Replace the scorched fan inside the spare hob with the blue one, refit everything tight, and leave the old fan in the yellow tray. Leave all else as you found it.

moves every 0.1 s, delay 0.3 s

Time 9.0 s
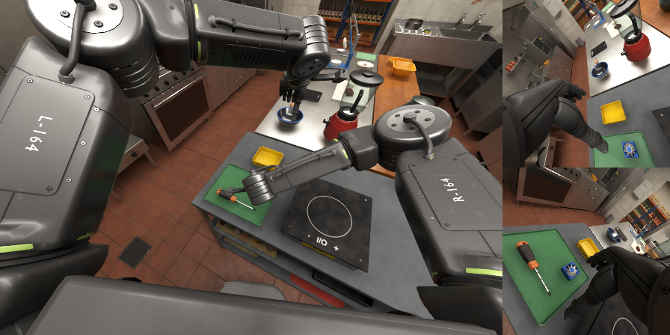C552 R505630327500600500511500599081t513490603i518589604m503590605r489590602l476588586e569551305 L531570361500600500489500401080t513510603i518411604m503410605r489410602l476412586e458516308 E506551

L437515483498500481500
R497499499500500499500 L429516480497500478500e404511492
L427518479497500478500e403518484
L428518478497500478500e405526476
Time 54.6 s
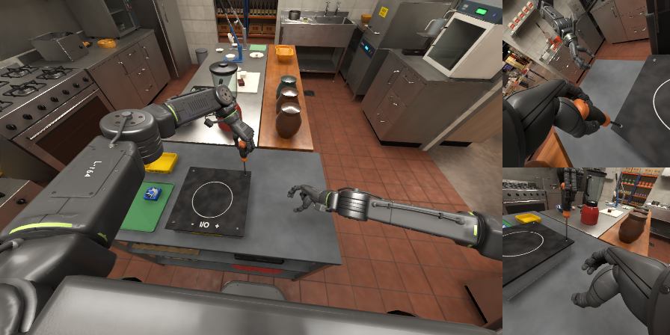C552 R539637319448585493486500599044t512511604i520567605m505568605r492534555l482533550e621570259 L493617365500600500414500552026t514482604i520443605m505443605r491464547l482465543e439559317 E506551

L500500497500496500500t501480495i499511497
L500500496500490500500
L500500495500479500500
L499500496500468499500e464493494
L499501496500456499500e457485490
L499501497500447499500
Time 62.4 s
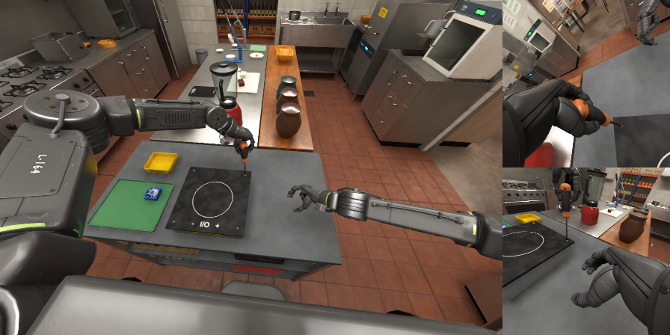C552 R539638319448585493486500599044t512511604i520567605m505568605r492534555l482533550e621570260 L494618365497600500412498452026t513482604i520444605m506443605r491464547l482465543e420547313 E506551

L500500502503439499500
L500500502503437500500e531509511
L499500502502437500500e541504512
L500500500502437501500e548500511
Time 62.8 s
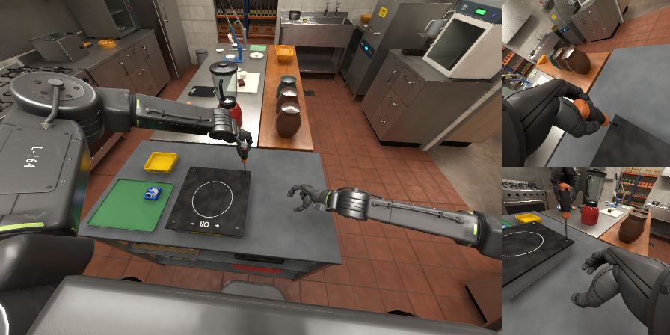C552 R539637319448585493486500599044t512511604i520567605m505568605r492534555l482533550e621569260 L494617364499600498454498411026t513482604i520444605m506443605r491464547l482465543e421541313 E506552

L499501499501437501500e558492509
L499501498501437502500e566485505
L499501499501437502500e571485501
L499501499501440502500e569489497
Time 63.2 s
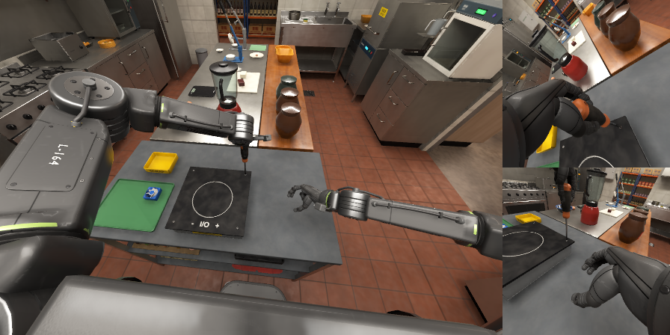C552 R539637319448585493486500599044t512511604i520567605m505568605r492534555l482533550e621569260 L494617365501600499521499402026t513482604i520444605m506443605r491464547l482465543e432542316 E506551

L499501499501445501500e565491493
L499500499501456501500e554495492
L500500500
L500500500500486500500
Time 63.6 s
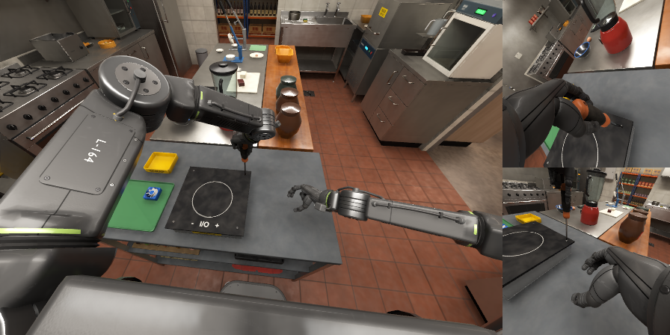C552 R539637319448585493486500599044t512511604i520567605m505568605r492534555l482533550e621569260 L494617365500600499578499437026t513482604i520444605m506443605r491464547l482465543e451537317 E506552

L499501499500495500500
L498501499
hold
hold
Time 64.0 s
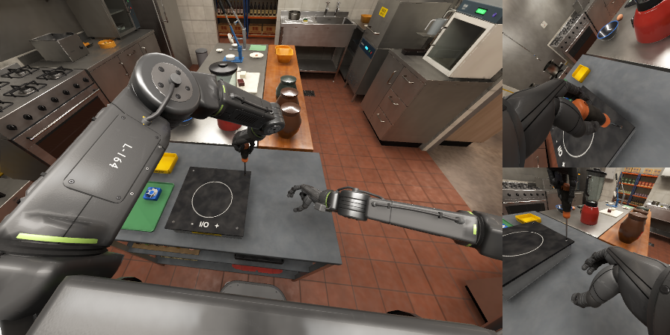C552 R538637319448585493486500599044t512511604i520567605m505568605r492534555l482533550e620569260 L494617365500600500593500463026t513482604i520444605m506443605r491464547l482465543e464536315 E506551

L499497499500501501500
L499493499500505501500
L499493499500514500500
L498494499500526500500
L498496499500543500500e469485501
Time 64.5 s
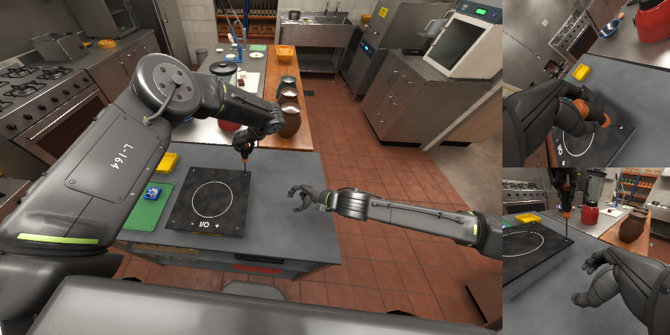C552 R539637319448585493486500599044t512511604i520567605m505568605r492534555l482533550e621569260 L494617365500600500593500464026t513482604i520444605m506443605r491464547l482465543e464536315 E506552

L498498499500558500500e448495504
L499499499500568499500e430505504
L499499499500572499500e419520502
L499498500500574499500
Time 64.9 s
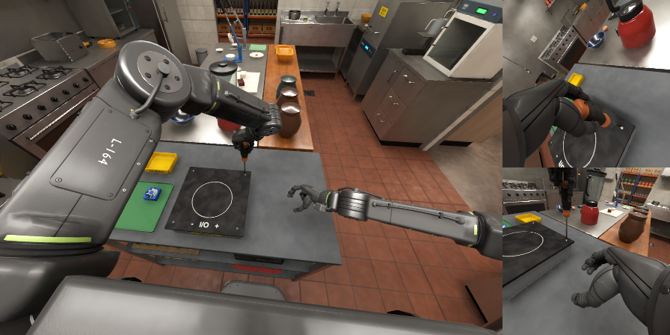C552 R539637318448585493486500599044t512511604i520567605m505568605r492534555l482533550e621569259 L494616365499600500582500442026t513482604i520444605m506443605r491464547l482465543e460531314 E506551

L499498500501574499500e432518492
L498498499501573499500t503479494e444517490
L498498498501572499500
L498498499501565499500
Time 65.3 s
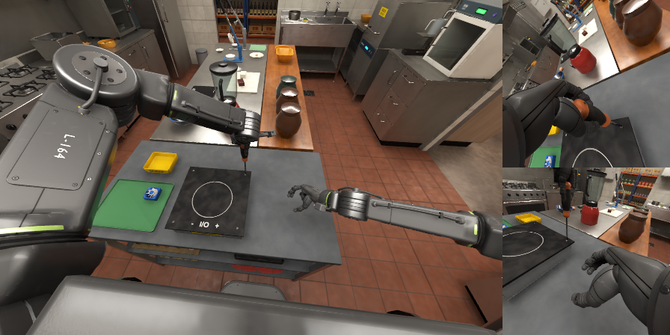C552 R539637319448585493486500599044t512511604i520567605m505568605r492534555l482533550e621569260 L494616365499600498519498402026t513482604i520444605m506443605r491464547l482465543e438534315 E506552

L499497502502558498500e481517496
L499497504502553497500
L499498504501554498500
L498498502500558498500
